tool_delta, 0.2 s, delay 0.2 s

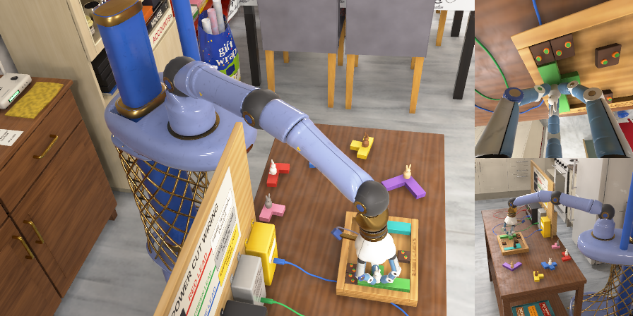R 212 1067 706, 10 99 -10, 87 -4 50, 13, tips 0 -14 145, 14 8 145, -12 7 145. Base. Camera 1122, -8 68 73, 99 11 0

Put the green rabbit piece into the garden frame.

R500499506500500500513t500527482i466477469m533482470
